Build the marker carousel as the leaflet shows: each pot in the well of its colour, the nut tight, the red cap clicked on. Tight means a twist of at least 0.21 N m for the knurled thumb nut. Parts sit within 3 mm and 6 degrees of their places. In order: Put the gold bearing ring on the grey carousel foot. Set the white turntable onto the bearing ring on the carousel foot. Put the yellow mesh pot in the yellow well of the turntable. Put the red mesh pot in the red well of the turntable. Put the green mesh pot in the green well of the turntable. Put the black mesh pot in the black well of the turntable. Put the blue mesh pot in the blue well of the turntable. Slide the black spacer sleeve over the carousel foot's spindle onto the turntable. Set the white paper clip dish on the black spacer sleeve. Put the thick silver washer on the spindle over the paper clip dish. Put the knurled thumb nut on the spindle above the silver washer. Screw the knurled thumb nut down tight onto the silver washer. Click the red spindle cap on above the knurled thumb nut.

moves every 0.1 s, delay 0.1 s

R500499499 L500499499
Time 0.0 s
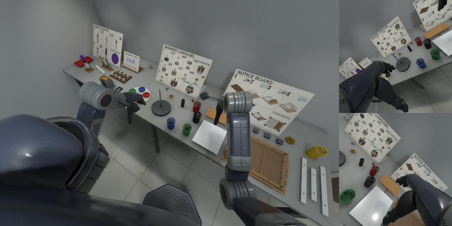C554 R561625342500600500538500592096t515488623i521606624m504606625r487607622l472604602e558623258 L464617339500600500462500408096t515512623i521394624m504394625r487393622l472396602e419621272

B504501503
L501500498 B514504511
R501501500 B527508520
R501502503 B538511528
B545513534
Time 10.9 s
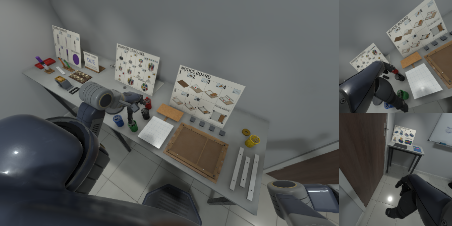C554 R701637263524591534581500442044t515506625i515587626m506544574r490540566l479539560e588615256 L463617339500600500462500408096t515512623i521394624m504394625r487393622l472396602e414621274

B488440478
B488443479
B489447480
B490452482
R498498500 B492457484
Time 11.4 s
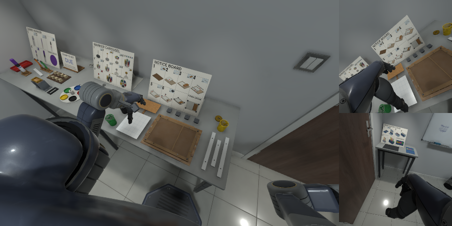C554 R701637264524591534581500442044t515506625i515587626m506544574r490540566l479539560e589615256 L463617339500600500462500408096t515512623i521394624m504394625r487393622l472396602e415621274

B493463486
B494469489
B495476491
B497483494
B498490496
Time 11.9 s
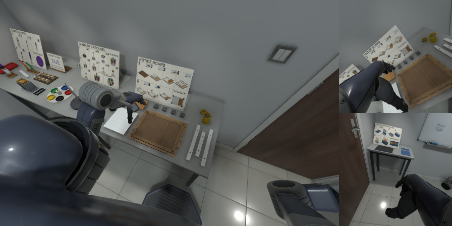C554 R701637264524591534581500442044t515506625i515587626m506544574r490540566l479539560e590615255 L463617339500600500462500408096t515512623i521394624m504394625r487393622l472396602e416621273

hold
hold
hold
hold
hold
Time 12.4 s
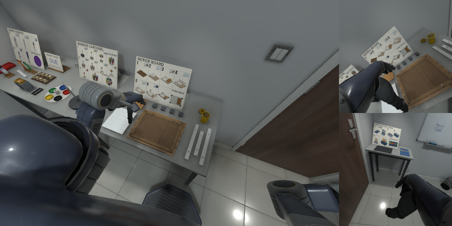C554 R701637264524591534581500442044t515506625i515587626m506544574r490540566l479539560e593615253 L464617339500600500462500408096t515512623i521394624m504394625r487393622l472396602e419620272

hold
R500502499 L500502499
R499508500e500509500 L499509499e500509501
R498516499e500518500 L498517500e499517502
R499523499e500522500 L498523500e501523499
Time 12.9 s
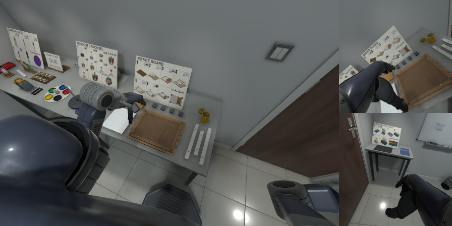C554 R701637264524591534581500442044t515506625i515587626m506544574r490540566l479539560e592614254 L464618339500600500462500408096t515512623i521394624m504394625r487393622l472396602e419620272

R500525500e499522500 L499526499e504524495
R499523499e499521500 L500523499e502523497
R499519499e500520500 L500519499e500520501
R499518499e501519500 L499518499e499519502
R499514499e502518501 L499515499e495516506
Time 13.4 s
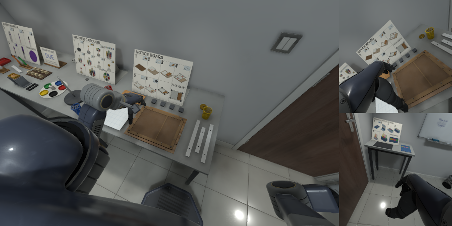C554 R701638264524591534581500442044t515506625i515587626m506544574r490540566l479539560e592614253 L464619339500600500462500408096t515512623i521394624m504394625r487393622l472396602e419621271

R499506499e502512501 L499507499e494509507
hold
hold
hold
hold
